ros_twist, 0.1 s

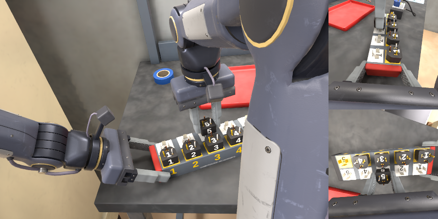R 440 -135 71, 0 0 -100, -35 94 0, 32. L 381 -30 24, 29 -77 -57, -94 -35 0, 75. Camera 1 -165 489, 75 19 -63, 11 -98 -17

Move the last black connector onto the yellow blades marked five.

right_twist: {linear: {x: -0.002, y: -0.022, z: 0.090}, angular: {x: 0.00, y: 0.00, z: 0.00}}
right_gripper: {position: 0.000}
left_twist: {linear: {x: 0.000, y: 0.000, z: 0.000}, angular: {x: 0.00, y: 0.00, z: 0.00}}
left_gripper: {position: 0.065}
